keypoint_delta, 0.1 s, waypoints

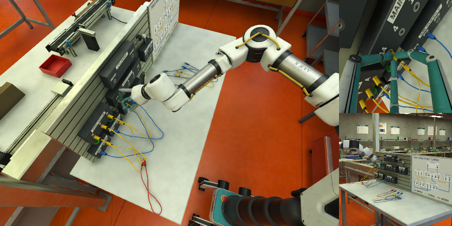R -209 677 441, -65 72 25, 67 70 -26, 6, tips 0 -11 199, 9 0 196, -9 1 196. Base. Camera 899, 2 87 49, 100 -2 0

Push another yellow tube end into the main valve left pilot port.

R496499501496496502502503500t500501500i480495492m520495492 B500500500
